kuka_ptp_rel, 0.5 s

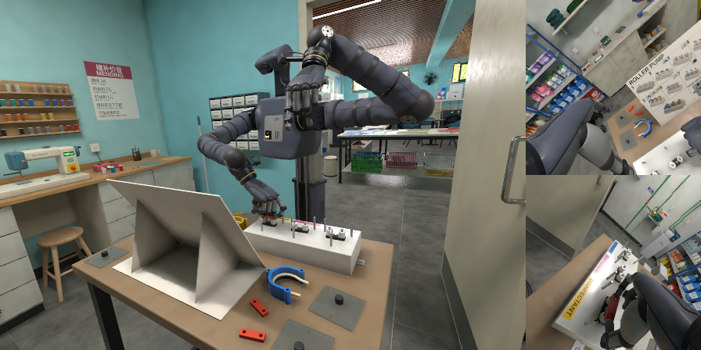R joints 74 -12 -91 70 94 -55 -35, 391 258 85, 1 0 -100, -34 94 0, 29, tips 16 16 108, 16 76 108, 6 44 63, -10 42 56, -22 42 51. L joints 84 89 -44 122 83 -99 45, 403 418 386, -1 0 -100, -96 -28 1, 72, tips 15 12 123, 15 -106 124, 6 -43 75, -10 -40 66, -22 -39 60. Torso joints 753. Base. Camera 849 824 415, -60 -76 -25, -77 63 -7

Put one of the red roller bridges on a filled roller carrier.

R: PTP_REL {A1 0.14, A2 -0.02, A3 0.16, A4 0.13, A5 -0.04, A6 -0.17, A7 0.20}
R: GRIP(31.1)
R: SET_thumb({thumb_x -0.9, thumb_y -7.9, thumb_z 4.1})
R: SET_index({index_x -0.9, index_y 6.6, index_z 0.8})
L: PTP_REL {A1 -0.07, A2 0.47, A3 0.12, A4 -1.27, A5 0.47, A6 1.30, A7 -3.30}
L: GRIP(55.1)
L: SET_thumb({thumb_x -0.1, thumb_y -15.3, thumb_z 0.8})
L: SET_index({index_x 0.1, index_y 10.0, index_z 1.8})
